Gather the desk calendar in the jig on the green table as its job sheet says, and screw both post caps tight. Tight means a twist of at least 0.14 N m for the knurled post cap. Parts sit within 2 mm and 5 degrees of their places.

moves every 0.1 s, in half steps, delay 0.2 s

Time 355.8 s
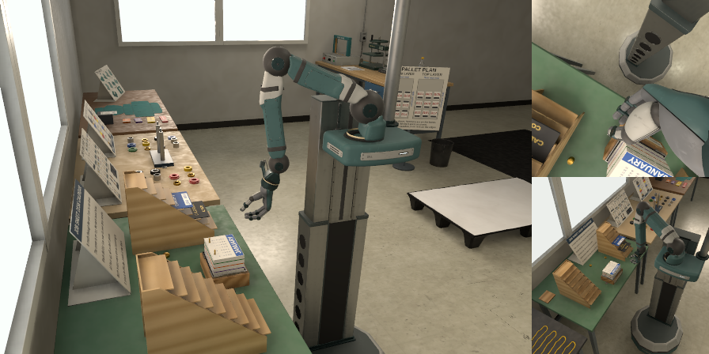C523 R486692624416553492552585511015t515532624i521562625m504562625e511552621

B444500499
B451500500
B459500500
B468500500
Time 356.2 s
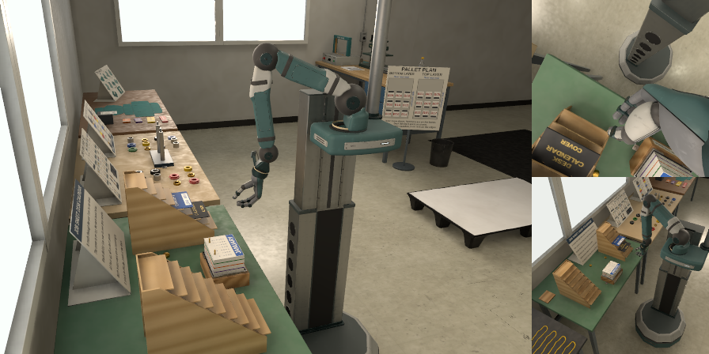C523 R477692650416553492552585511015t515532624i521562625m504562625e502552647

B479500500
B491500500
hold
hold
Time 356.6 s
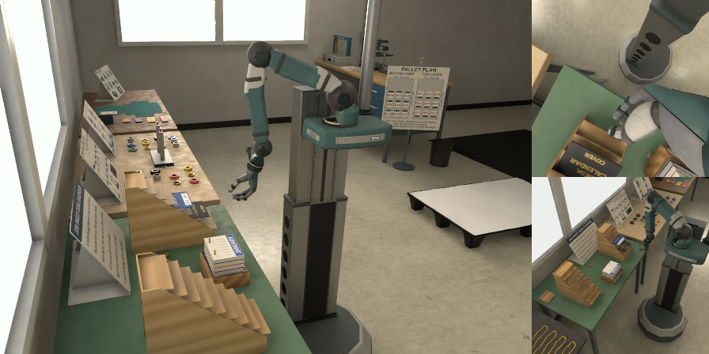C523 R472692663416553492552585511015t515532624i521562625m504562625e497552660

hold
hold
hold
hold
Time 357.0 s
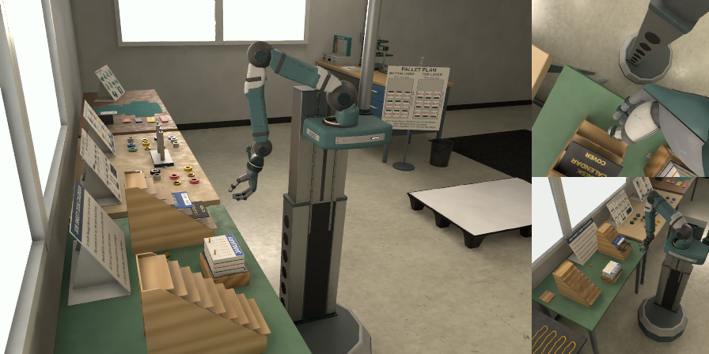C523 R472692663415553492552585511015t515532624i521562625m504562625e497552661

R472494484501496498500
R442488469500492496500
R420484457500490496500
R412480452501488494500
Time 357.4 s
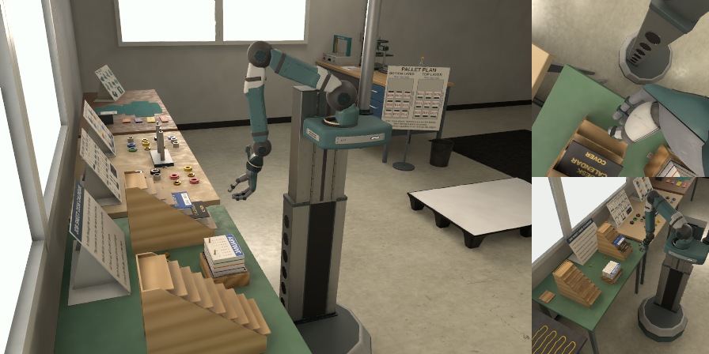C523 R471692663416553492552585511015t515532624i521562625m504562625e497552660

R410482451501490492500
R413488454499492491500
R421496462501494487500
R431502468501494487500
